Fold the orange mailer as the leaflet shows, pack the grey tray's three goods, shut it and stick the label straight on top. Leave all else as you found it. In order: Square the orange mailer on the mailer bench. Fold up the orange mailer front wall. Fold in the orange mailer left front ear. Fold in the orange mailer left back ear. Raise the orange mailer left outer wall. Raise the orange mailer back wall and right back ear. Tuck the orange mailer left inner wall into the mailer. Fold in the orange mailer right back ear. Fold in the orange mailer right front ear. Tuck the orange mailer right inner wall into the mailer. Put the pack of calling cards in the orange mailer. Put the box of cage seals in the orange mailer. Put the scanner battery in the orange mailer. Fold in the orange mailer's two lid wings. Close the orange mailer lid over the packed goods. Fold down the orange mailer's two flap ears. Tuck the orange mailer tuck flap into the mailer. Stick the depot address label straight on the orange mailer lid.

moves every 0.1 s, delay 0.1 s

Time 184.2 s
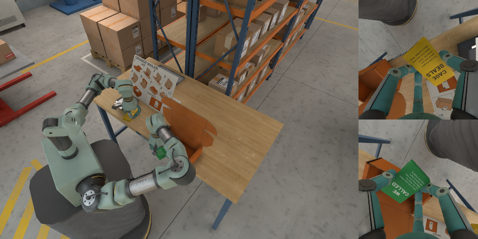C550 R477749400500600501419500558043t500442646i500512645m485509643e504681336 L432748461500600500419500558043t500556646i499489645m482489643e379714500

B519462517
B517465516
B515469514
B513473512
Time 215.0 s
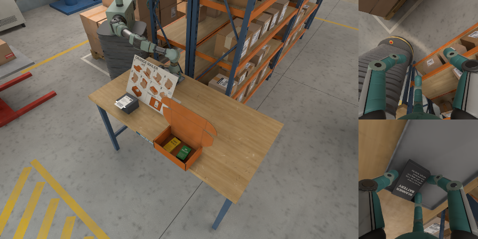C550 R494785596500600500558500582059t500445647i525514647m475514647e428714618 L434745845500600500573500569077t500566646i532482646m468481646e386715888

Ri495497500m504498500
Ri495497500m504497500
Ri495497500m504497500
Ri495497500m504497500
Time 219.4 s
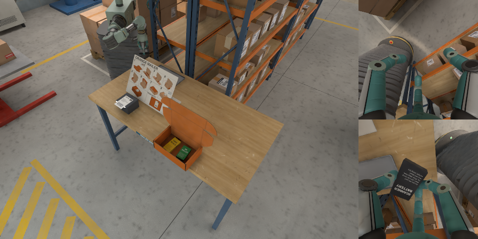C550 R429748648500600500485500599032t500446647i507505644m493505645e380701599 L434745845500600500573500569077t500566646i532482646m468481646e386715888

B493490501
B489485501
B486481502
B483476503
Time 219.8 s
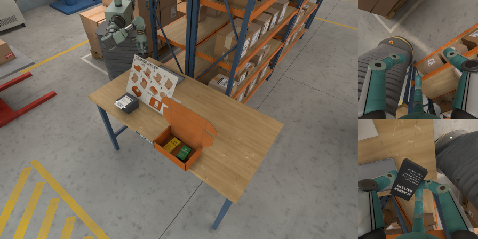C550 R427747646499600500485500599032t500446647i507505645m493505645e377701596 L432745843500600500573500569077t500566646i532482646m468481646e383715885

B481472503
B478469503
B476465503
B473461504
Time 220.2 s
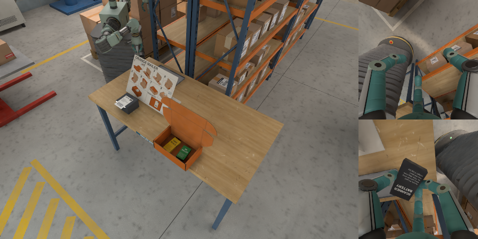C550 R418747635500600500484500599032t500446647i507505645m493505645e369701585 L420745832500600500572500569077t500566646i532482646m468481646e372715874

B471458504
B468455504
B466452504
B464449505
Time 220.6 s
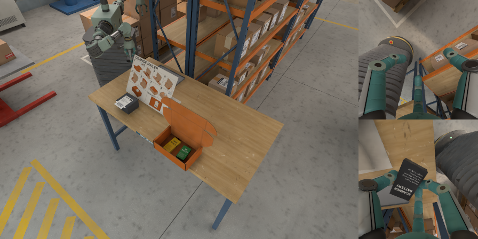C550 R405747619500600500483500599032t500446647i507505645m493505645e356701569 L405745816500600500571500570077t500566646i532482646m468481646e356715858

B463447506
B462444506
B461443506
B459441505
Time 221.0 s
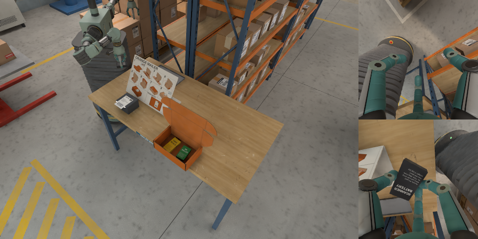C550 R388747599500600500481500598032t500446647i507505645m493505645e341701548 L385745796500600500570500571077t500566646i532482646m468481646e336715837

B458440506
B457439506
B457439506
B457438506
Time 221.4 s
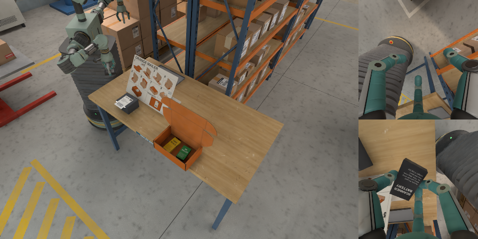C550 R370747575500600500480500598032t500446647i507505645m493505645e324701524 L364745773500600500569500573077t500566646i532482646m468481646e314715813

B457438506
B457438506
B458439506
B459440506
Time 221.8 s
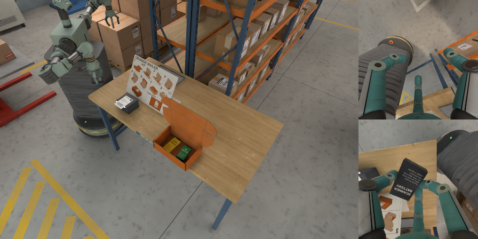C550 R352748551500600500478500598032t500446647i507505645m493505645e306701499 L342745748500600500567500574077t500566646i532482646m468481646e291715787

B459442506
B460443506
B462445505
B463447505
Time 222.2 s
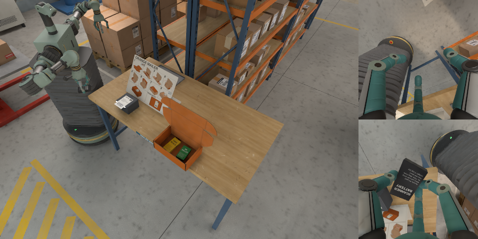C550 R335748527500600500476500597032t500446647i507505645m493505645e290701475 L322745724500600500566500575077t500566646i532482646m468481646e270715763

B465450505
B467453505
B469456504
B471458504
